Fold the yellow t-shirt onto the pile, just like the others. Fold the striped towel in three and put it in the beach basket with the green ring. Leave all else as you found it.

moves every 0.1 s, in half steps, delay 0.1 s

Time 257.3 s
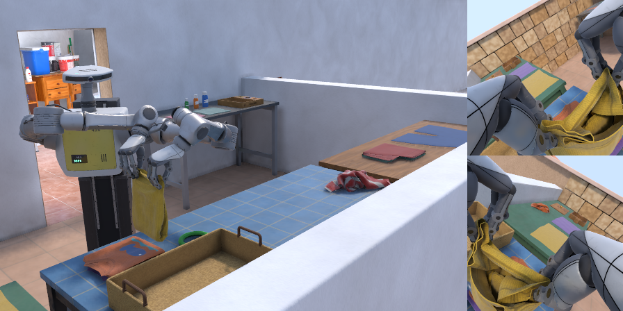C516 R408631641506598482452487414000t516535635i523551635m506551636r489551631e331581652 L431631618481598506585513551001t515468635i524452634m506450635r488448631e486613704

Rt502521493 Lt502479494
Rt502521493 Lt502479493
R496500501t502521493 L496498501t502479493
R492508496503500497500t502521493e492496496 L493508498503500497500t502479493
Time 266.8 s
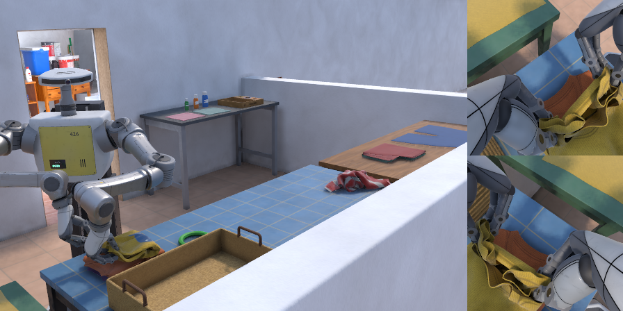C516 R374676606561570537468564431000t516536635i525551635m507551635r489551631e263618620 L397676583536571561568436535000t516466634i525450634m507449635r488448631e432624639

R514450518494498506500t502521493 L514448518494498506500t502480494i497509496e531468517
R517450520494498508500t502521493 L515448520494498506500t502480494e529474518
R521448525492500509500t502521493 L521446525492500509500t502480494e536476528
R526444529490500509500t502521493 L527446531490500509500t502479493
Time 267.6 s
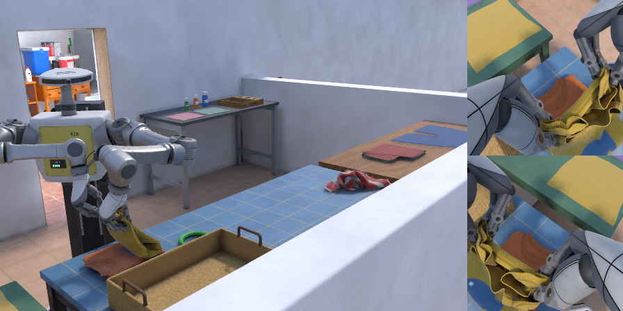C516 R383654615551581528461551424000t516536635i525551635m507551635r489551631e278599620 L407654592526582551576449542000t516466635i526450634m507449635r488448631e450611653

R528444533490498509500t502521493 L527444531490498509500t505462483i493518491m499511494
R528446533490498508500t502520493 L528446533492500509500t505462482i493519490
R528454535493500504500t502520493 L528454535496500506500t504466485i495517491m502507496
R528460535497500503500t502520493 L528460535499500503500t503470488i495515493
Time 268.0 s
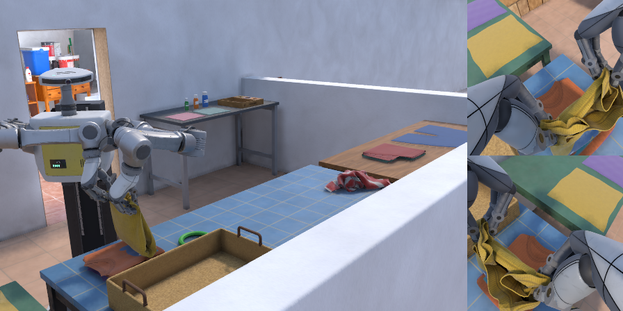C516 R389643621545586522458543420000t516536635i526551635m507552636r489551631e288589624 L413643598520587545579458545000t516465634i525450634m505451635r488449631e458606663

R530462534t502520493 L530464534499500503500t503474490i496513494m501506497
R530464534498500501500t502520493 L530462534t502482494i497509496m502503498
R531464536t502520493 L531462536t502482494
R531468538498500501500t502520493e542474524 L531466536498500501500t502481494i498509496
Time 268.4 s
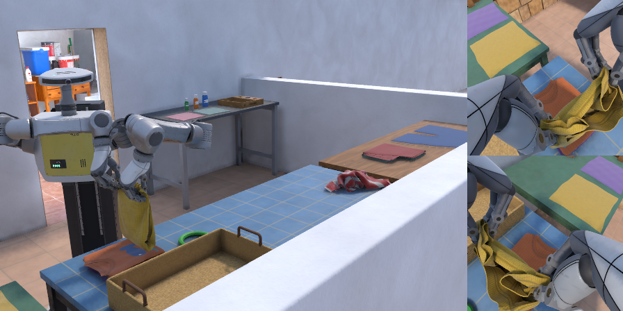C516 R396636628544588521457540419000t516536635i526551635m507552636r489551631e297583628 L420636606518588544579460546000t516465634i524450634m505450635r488448631e463602671

R534480539499500503500t502520493 L534480539499500503500t502481494
R537492543497500503500t502520493 L537492543499500503500t502481494
R538496545t502520493 L539498544499500503500t502481494
R534498539498500501500t502520493e545512521 L533498538t502481494
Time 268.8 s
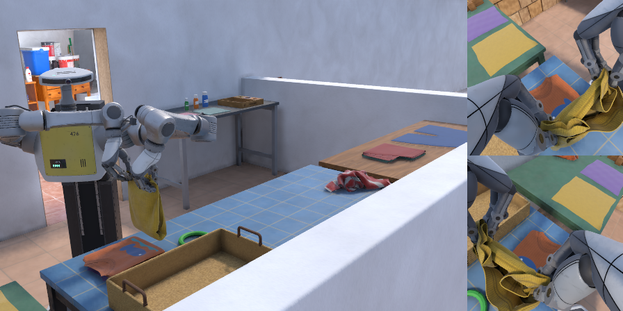C516 R404631637542589519456538419000t516536635i526551635m507552636r489551631e306578634 L428631614517589543580462547000t516466635i525451634m506450635r488448631e468598681

R516498522t502520493e526516510 L516496522t502481494
R500498506t502520493 L501498508500500500500t502481494
R496498499499500498500t502520493 Lt502481494
Rt502520493 Lt502481494
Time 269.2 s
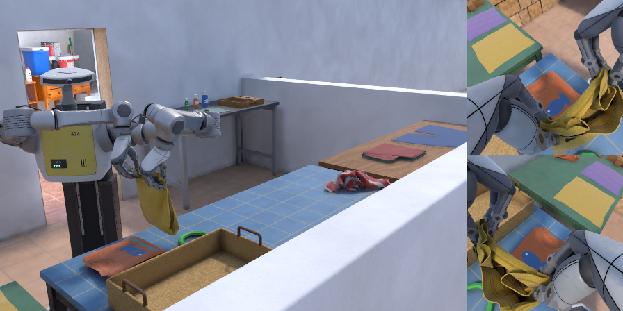C516 R409631642541589518456537418000t516536635i526551635m507552636r489551631e312580636 L433631619516589542580463547000t516466635i525451634m506450635r488448631e470596688

Rt502520493 Lt502481494
Rt502520493 Lt502481494
Rt502520493 Lt502481494
R497496503t502520493 Lt502481494
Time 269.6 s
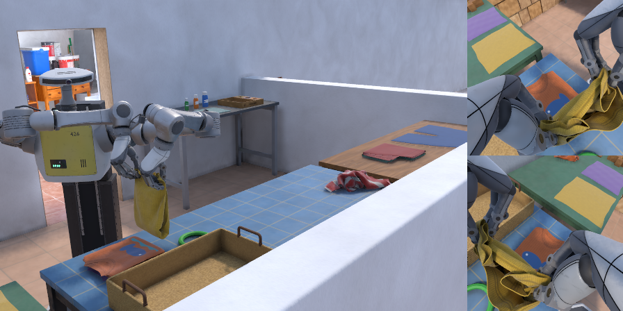C516 R409632641542589518456537418000t516536635i526551635m507552636r489551631e312580636 L432631619516589542580463547000t516466635i525451634m506450635r488448631e470596688

Rt502520493 Lt502481494
Rt502520493 Lt502481494
Rt502520493 Lt502481494
Rt502520493 Lt502481494
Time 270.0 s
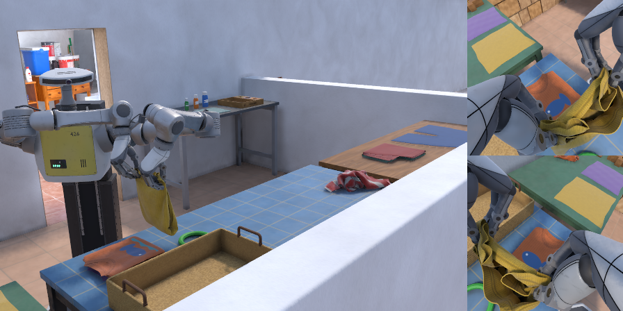C516 R409631642542589518456537418000t516536635i526551635m507552636r489551631e312580636 L432631618517589542580463547000t516466635i525451634m506450635r488448631e470596688

Rt502520493 Lt502481494
Rt502520493 Lt502481494
Rt502520493 Lt502481494
Rt502520493 Lt502481494
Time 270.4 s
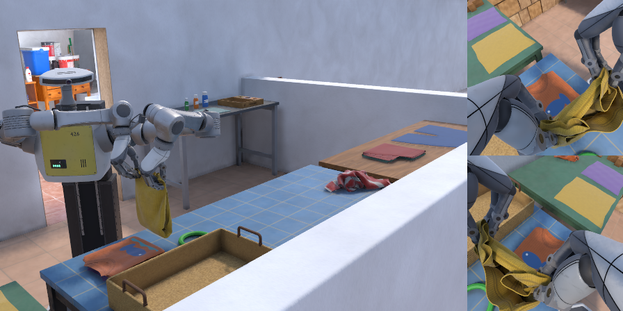C516 R409631642542589518456537418000t516536635i526551635m507552636r489551631e312580636 L432631618516589542580463547000t516466635i525451634m506450635r488448631e470596688

Rt502520493 Lt502481494
Rt502520493 Lt502481494
Rt502520493 Lt502481494
Rt502520493 Lt502481494
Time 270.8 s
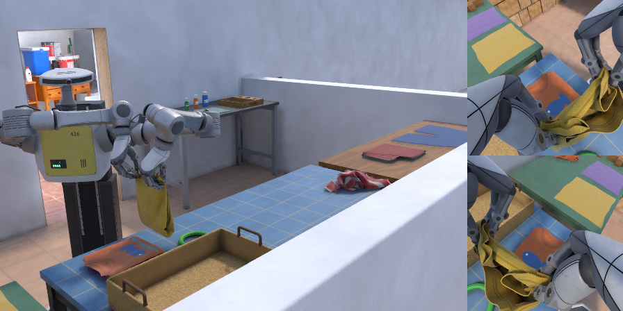C516 R409631642542589518456537418000t516536635i526551635m507552636r489551631e312580636 L432631618516589542580463547000t516466635i525451634m506450635r488448631e470596688

Rt502520493 Lt502481494
Rt502520493 Lt502481494
Rt502520493 Lt502481494
Rt502520493 Lt502481494
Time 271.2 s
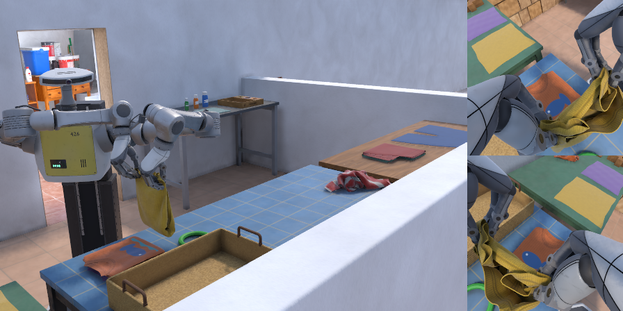C516 R409631642542589518456537418000t516536635i526551635m507552636r489551631e312580636 L432631618516589542580463547000t516466635i525451634m506450635r488448631e470596688

Rt502520493 Lt502481494
Rt502520493 Lt502481494
Rt502520493 Lt502481494
Rt502520493 Lt502481494
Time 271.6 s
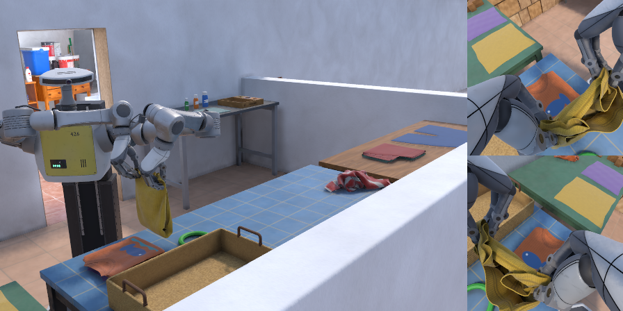C516 R409631642542589518456537418000t516536635i526551635m507552636r489551631e312580636 L432631618516589542580463547000t516466635i525451634m506450635r488448631e470596688

Rt502520493 Lt502481494
Rt502520493 Lt502481494
Rt502520493 Lt502481494
Rt502520493 Lt502481494
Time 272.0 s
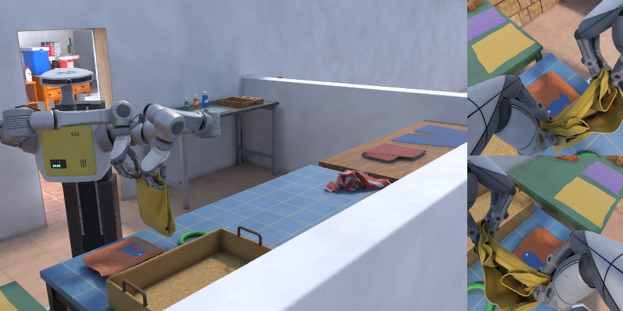C516 R409631642542589518456537418000t516536635i526551635m507552636r489551631e312580636 L432631618516589542580463547000t516466635i525451634m506450635r488448631e470596688

Rt502520493 Lt502481494
Rt502520493 Lt502481494
Rt502520493 Lt502481494
Rt502520493 Lt502481494
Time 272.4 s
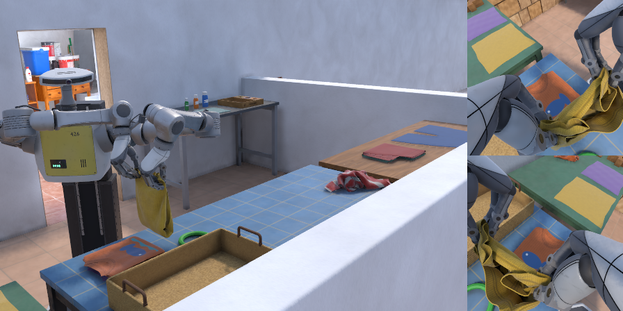C516 R409631642542589518456537418000t516536635i526551635m507552636r489551631e312580636 L432631618516589542580463547000t516466635i525451634m506450635r488448631e470596688

Rt502520493 Lt502481494
Rt502520493 Lt502481494
Rt502520493 Lt502481494
Rt502520493 Lt502481494
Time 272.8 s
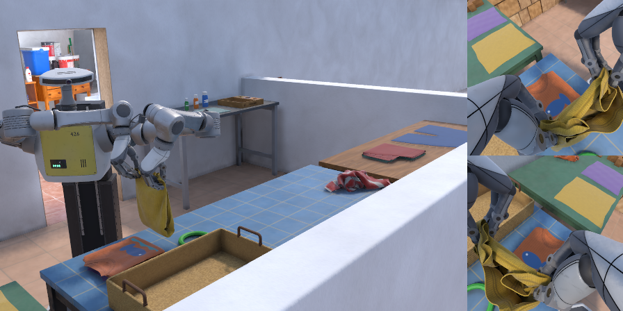C516 R409631642542589518456537418000t516536635i526551635m507552636r489551631e312580636 L432631618516589542580463547000t516466635i525451634m506450635r488448631e470596688

Rt502520493 Lt502481494
R496502501t502520493 L496500501t502481494
R492512496t502520493 L492512496t502481494
R487522492t502520493 L489522491t502481494e497506490
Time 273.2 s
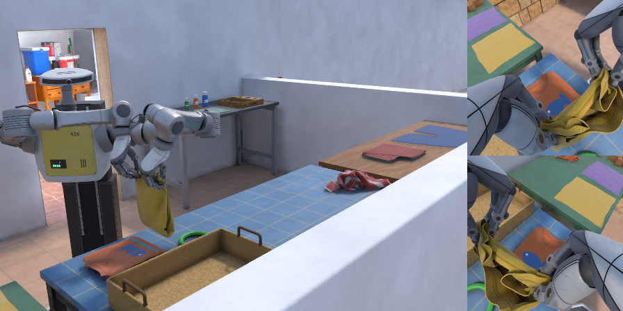C516 R409632641542589518456537418000t516536635i526551635m507552636r489551631e312580636 L432632618516589542580463547000t516466635i525451634m506450635r488448631e470596688

R484528490498500501500t502520493 L488526489t502481494e496508489
R482526489t502520493 L483524487t502480494m500505498
R477518482501500497500t502520493 L477518482501502497500t502481494
R470512474505500496500t502520493 L471512476503502495500t502481494
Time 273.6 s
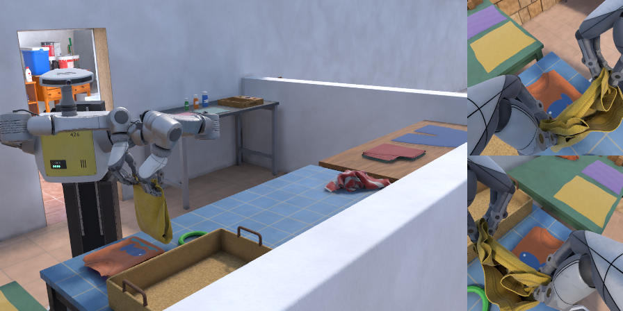C516 R406637639541589518456537418000t516536635i526551635m507552636r489551631e309583634 L430637616516589542580463547000t516466635i525451634m506450635r488448631e469598685

R467510471507500496500t502520493 L467510471504500494500t502480494
R467510471504500494500t502520493 L467508471504500494500t502480494
R471510476504500494500t502520493 L471508476504500494500t502480494
R475508481505500496500t502520493 L474508479503500495500t502480494
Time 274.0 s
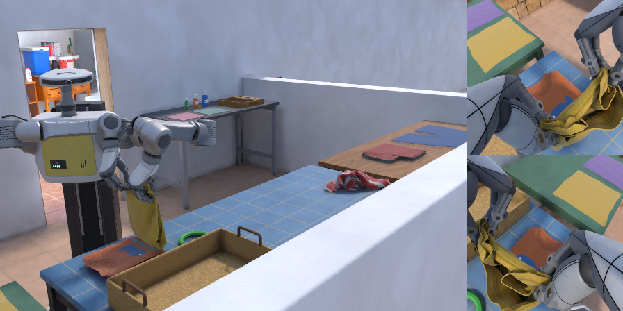C516 R401640634544587521457541419000t516536635i526551635m507552636r489551631e301587629 L425640610519587545579459545000t516466635i525451634m506450635r488448631e466602676

R477508480503500497500t502520493 L477508482503500497500t502480494
R477510480503500497500t502520493 L477510482503500497500t502480494
R476510478505500496500t502520493 L476510478504500494500t502480494
R474510479504500494500t502520493 L474510477504500494500t502481494
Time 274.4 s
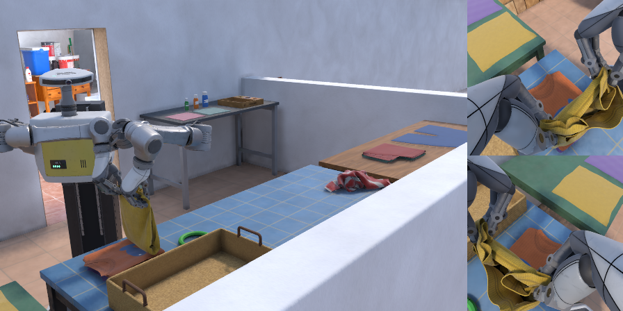C516 R395642628547585524458545421000t516536635i526551635m507552636r489551631e294590626 L419642605522585548578455544000t516466635i525451634m506450635r488448631e462604669

R474514477504500494500t502520493 L474514479503500495500t502481494
R474518479505500496500t502520493 L475518481503500495500t502481494
R476520478505500496500t502520493 L476518478503500497500t502481494
R476520478503500495500t502520493 L474520479505500496500t502480494
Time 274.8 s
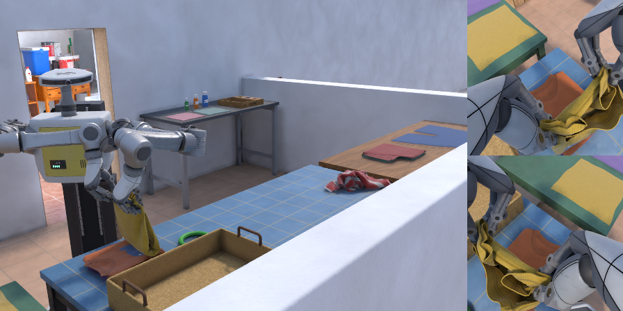C516 R390646623550582527460549423000t516536635i526551635m507552636r489551631e287595623 L414646600526582550576451542000t516466635i525451634m506450635r488448631e457607661

R474520479503500495500t502520493 L474520479504500494500t502480494
R474522479504500494500t502520493 L474520479504500494500t502481494
R474524479505500496500t502520493 L477524480503500495500t502481494
R477528480505500496500t502520493e468524493 L477528480504500494500t502480494
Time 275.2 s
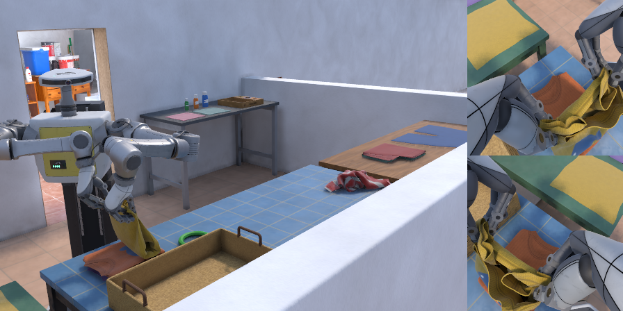C516 R386651618553580529462553424000t516536635i526551635m507551636r489551631e280600621 L410650595528580554574447540000t516466635i525451634m506450635r488448631e451609654

R477530482504500494500t502520493e471522495 L477528480504500494500t502480494
R477530480506500494500t502520493e469528495 L477528480504502494500t502480494
R477530480506500494500t502520493 L475530483504502494500t502480494
R477530480504500494500t502520493 L477530482504500494500t502481494
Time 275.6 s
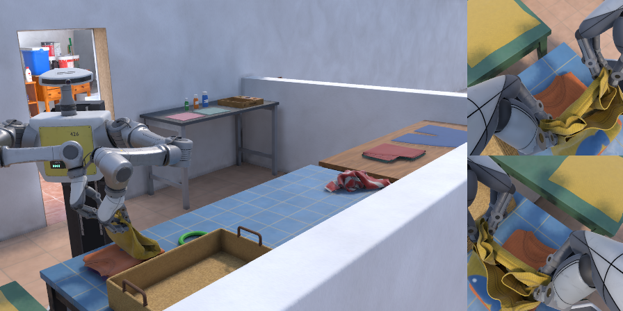C516 R382656614555577532464557426000t516536635i526551635m507551636r489551631e273605620 L406656591531577556572443539000t516466635i525451634m506450635r488448631e445613648

R477532482504500494500t502520493 L480532483504500494500t502481494
R481534485504500494500t502520493 L481534485503500495500t502480494
R482534485503502497500t502520493 L482536485503500495500t502480494
R482534485503502497500t502520493 L483536487503500497500t502480494
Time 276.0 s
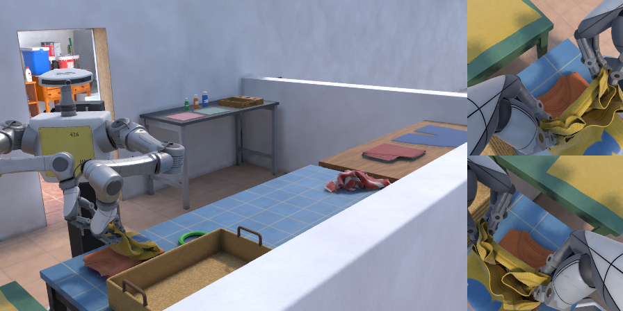C516 R377664609558573536467562429000t516536635i525551635m507551635r489551631e267612619 L401664586534573559570438536000t516466635i525451634m506450635r488448631e438616643

R481536485504500494500t502520493 L481534485503500497500t502480494
R484532488t502520493 L482530489503500495500t502480494
R489516493501500497500t502521493 L490516495t502480494
R496504499t502521493 Lt502481494
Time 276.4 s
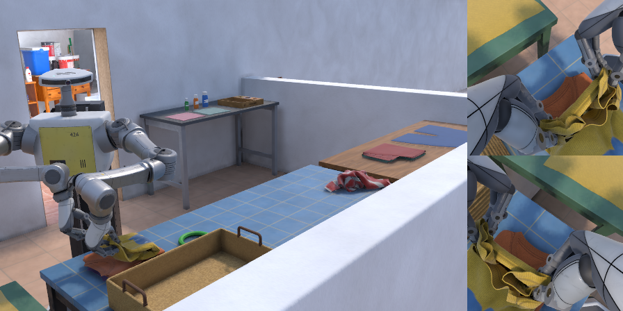C516 R374672606561570537468565431000t516536635i525551635m507551635r489551631e263618619 L398672583536570562568435534000t516466635i525451634m506450635r488448631e432620639

Rt502520493 Lt502481493
Rt502520493 L499498503t502480494
Rt502521493 L496498501t502480494
Rt502521493 Lt502480494
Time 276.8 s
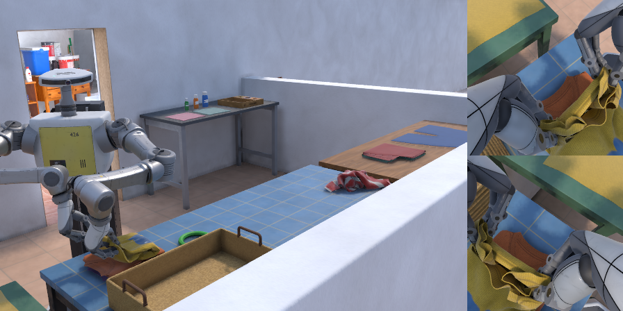C516 R374673606561570538468565431000t516536635i525551635m507551635r489551631e262619620 L398673582536570562568435534000t516466635i525451634m506450635r488448631e431621638

Rt502521493 Lt502480494
Rt502520493 Lt502480494
Rt502521493 Lt502480494
R497502503502500499500t502521493 L499502503502500499500t502480494
R496510501t502521493 L496512501t502480494
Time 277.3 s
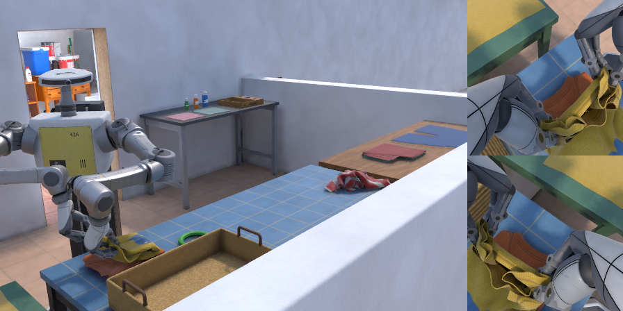C516 R374673605561570538468565431000t516536635i525551635m507551635r489551631e262619620 L397673582536570562568435534000t516466635i525451634m506450635r488448631e431621638

R496518499503500497500t502521493 L494518500504500499500t502480494
R496520499t502521493 L493520498503500497500t502480494
R493518498501500497500t502521493 L493518498t502480494
R494518500501500497500t502521493 L496518499501500497500t502480494
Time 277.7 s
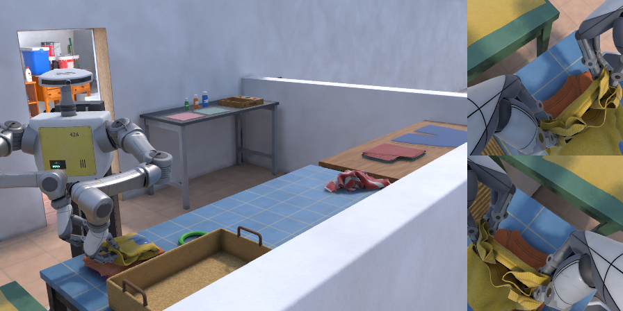C516 R373677605562568539469567432000t516536635i525551635m507551635r489551631e262622620 L397677582537568563567433532000t516466635i525451634m506450635r488448631e429622637

R496518499503500497500t502521493 L496518501503500497500t502480494
R496518499503500497500t502521493 L494518502t502480493
R496518499t502521493 L494518500501502497500t502480493
R496516501501500497500t502521493 L496518501501502497500t502481494
